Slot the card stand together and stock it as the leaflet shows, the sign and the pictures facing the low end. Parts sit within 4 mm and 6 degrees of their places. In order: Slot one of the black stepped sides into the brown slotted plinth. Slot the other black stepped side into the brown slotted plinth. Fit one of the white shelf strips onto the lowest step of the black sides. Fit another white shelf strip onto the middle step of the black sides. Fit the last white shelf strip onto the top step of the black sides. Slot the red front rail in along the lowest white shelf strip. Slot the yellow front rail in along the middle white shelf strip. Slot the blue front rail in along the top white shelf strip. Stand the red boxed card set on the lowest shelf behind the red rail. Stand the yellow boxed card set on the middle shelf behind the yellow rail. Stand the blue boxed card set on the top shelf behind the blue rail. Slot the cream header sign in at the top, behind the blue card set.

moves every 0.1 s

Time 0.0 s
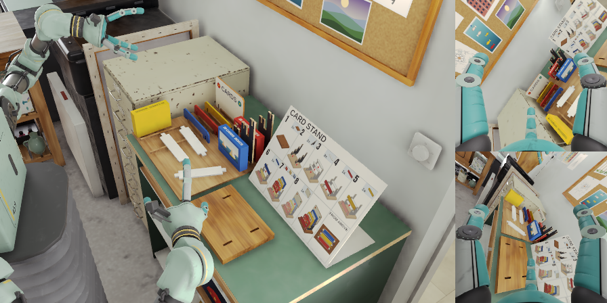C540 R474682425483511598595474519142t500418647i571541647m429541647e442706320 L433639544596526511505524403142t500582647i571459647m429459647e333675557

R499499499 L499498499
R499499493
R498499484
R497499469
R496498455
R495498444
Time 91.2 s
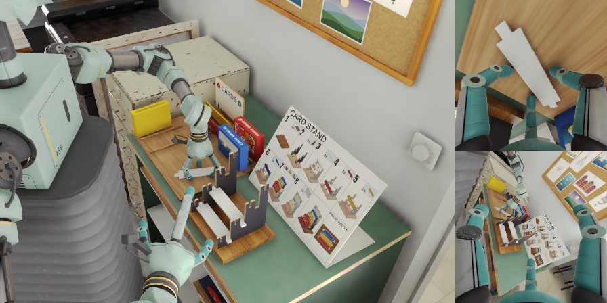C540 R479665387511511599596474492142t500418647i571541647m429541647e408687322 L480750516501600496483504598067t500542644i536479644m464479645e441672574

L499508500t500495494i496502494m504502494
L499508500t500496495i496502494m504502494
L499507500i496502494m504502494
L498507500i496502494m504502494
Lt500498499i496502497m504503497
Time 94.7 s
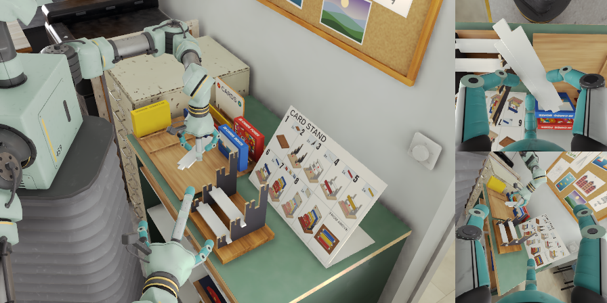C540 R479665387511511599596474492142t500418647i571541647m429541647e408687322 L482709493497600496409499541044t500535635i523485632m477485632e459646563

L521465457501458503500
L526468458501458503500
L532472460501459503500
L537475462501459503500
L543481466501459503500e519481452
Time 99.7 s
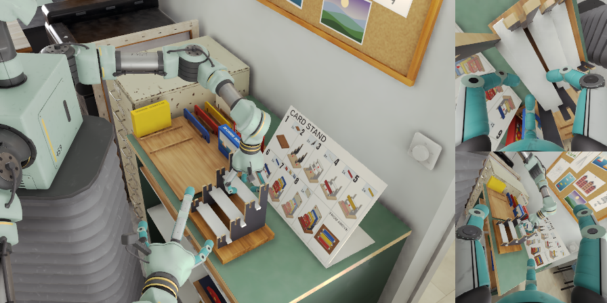C540 R479665386511511599596474492142t500418647i571541647m429541647e408687322 L516724470493600495415491448044t500535635i523485632m477485632e476649527

L499496501t500504509i509497510m491497510
L499495502t500508509i511496510m489496510
L499493502t500508506i510495508m489495508
L499491501t500507504
Lt500502501m497498502
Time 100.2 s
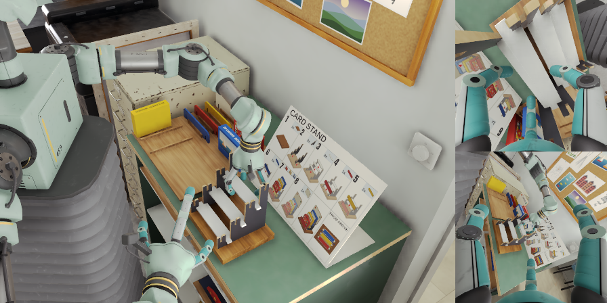C540 R479665386511511599596474492142t500418647i571541647m429541647e408687322 L516722471493600495415492448070t500544647i537479645m463479645e476648527

hold
L498497501
Lt500499499
hold
hold
L499493501
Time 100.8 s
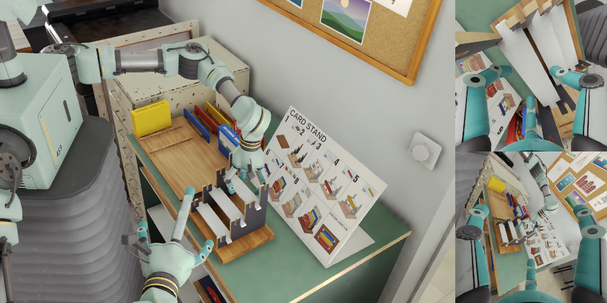C540 R479665386511511599596474492142t500418647i571541647m429541647e408687322 L516722471493600495415491448070t500543645i537478645m463478645e476647527

L499487501
L499479501
L499472501
L498462501
L499453501
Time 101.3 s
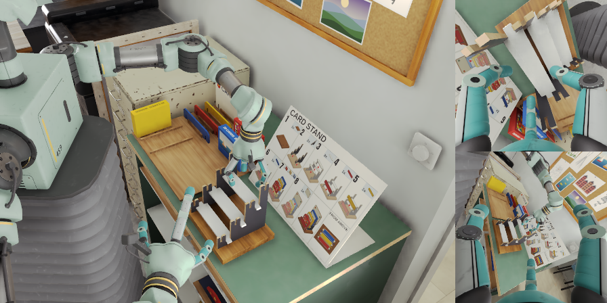C540 R479665386511511599596474492142t500418647i571541647m429541647e408687322 L516712471493600495415492448070t500543645i537478645m463478645e476642528

L498451501
L499455501
L498464501
L499474501
L499484501
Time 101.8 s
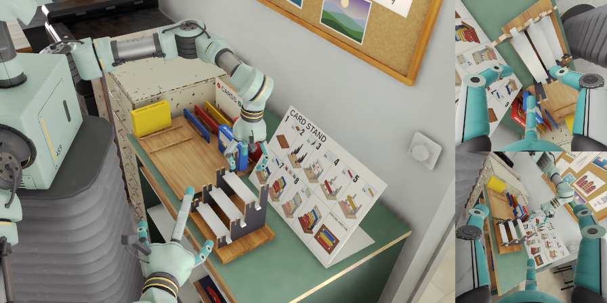C540 R479665386511511599596474492142t500418647i571541647m429541647e408687322 L516696470493600495415492448070t500543645i537478645m463478645e475631528

hold
hold
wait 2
Lt500502501i502499501m498499501
Lt500512504i510494503m490494503
Lt500522504i521488503m478488504
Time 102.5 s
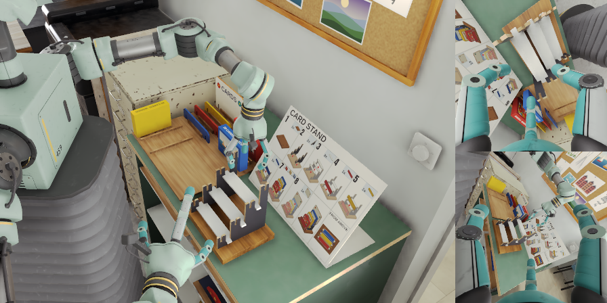C540 R479665386511511599596474492142t500418647i571541647m429541647e408687322 L516695471493600495415491448083t500550648i543475648m457475647e475630528

Lt500531501i525486501m472484501
Lt500525498i524486498m476486498
Lt500515498
Lt500508498
Lt500506499
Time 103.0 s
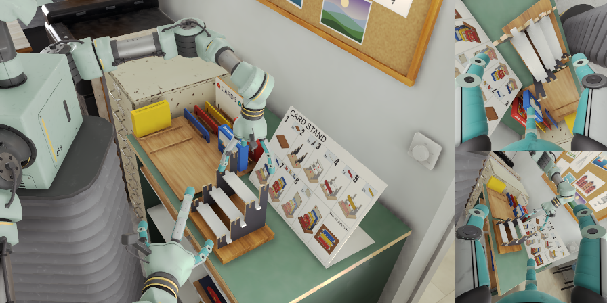C540 R479665386511511599596474492142t500418647i571541647m429541647e408687322 L516695470493600495415491448142t500581647i570459647m430459647e475630528

Lt500504499
Lt500501500
L498496504t500487500i493504500m507504500
L497492507i490506500m510506500
L495489517501500500500t500489500i490506500m510506500
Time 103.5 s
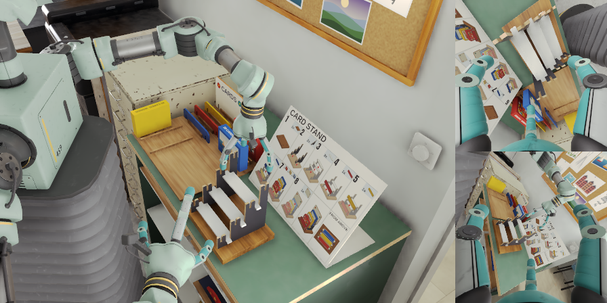C540 R479665386511511599596474492142t500418647i571541647m429541647e408687322 L516694471493600495415492448128t500572647i562464647m438464647e475630529

L492489529502500500500t500493500i491505500m509505500
L488491544505500501500t500494500i491505500m510506500
L485495556507501502500t500494500i490506500m510506500
L483498564509501503500t500494500i491505500m509506500
L481503569510501504500t500493500i491506500m510506500
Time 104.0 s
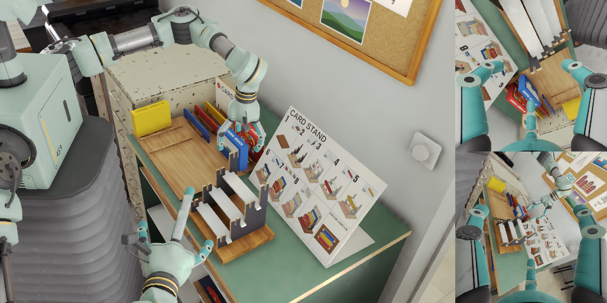C540 R479665386511511599596474492142t500418647i571541647m429541647e408687322 L511692491491600503415494448100t500562647i549472647m451472647e470626540

L481505570510501504500t500493500i490506500m510506500
L481508571510501504500t500492500i490506500m510505500
L481510570510501503500t500492500i490506500m510506500e481507535
L482511570511501503500t500491500i490506500m511506500e480509534
L481513570511501503500t500492500i489506500m511506500
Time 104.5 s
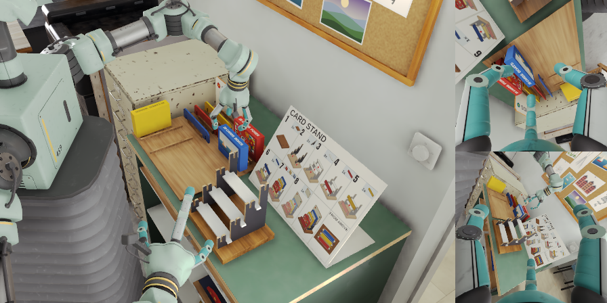C540 R479665386511511599596474492142t500418647i571541647m429541647e408687322 L504696520487598518414498449069t500549647i535480647m466481647e462626556

L481515569511501504500t500489500i489506500m511506500
L481517568510501504500t500488500i489506500m511506500
L481519568510501504500t500488500i495503500m505503500
L482521567510500503500t500487500i495503500m505503500
L482523567511500503500t500487500i496502500
